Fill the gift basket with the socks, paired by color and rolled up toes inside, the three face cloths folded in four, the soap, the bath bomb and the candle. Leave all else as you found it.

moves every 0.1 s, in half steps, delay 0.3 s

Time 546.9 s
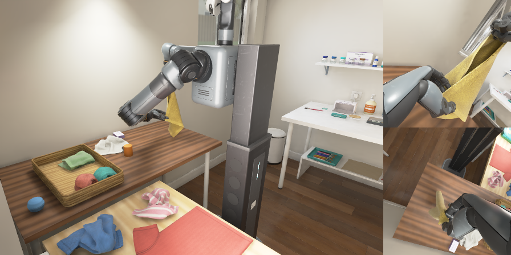C521 R464574615464570561536571440000t517541621i524556624m506556623r487553621e546527641 L461622607590535526527500404033t517478624i526428625m506428625r485428621e438579488

hold
hold
hold
hold
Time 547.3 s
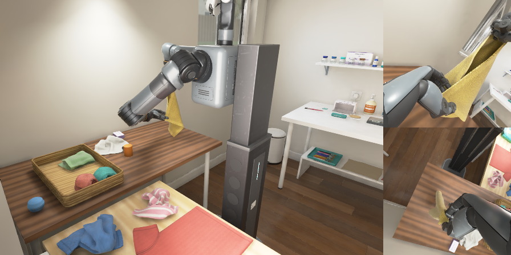C521 R464574615464570561536571440000t517541621i524556624m506556623r487553621e546527641 L461622607590535525527500404034t517478624i526428625m506428625r485428621e438579488

hold
hold
hold
hold
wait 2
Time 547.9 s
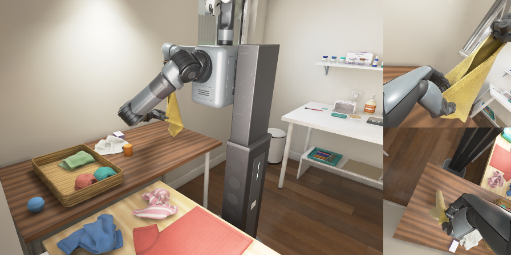C521 R464574615464570561536571440000t517541621i524556624m506556623r487553621e546527640 L461622607590535525527500404034t517478624i526428625m506428625r485428621e438579488

L499500502t500499500m500501500r500503500
L499500504t500495500i500502500m500502500r501506500
L500498506t500498500m500503500r500502500
L500500506t500495500i500504500m500505500r500505500
L498500506t500496500i500504500m500505500
L499500504t500496500i500504500m500506500r500505500
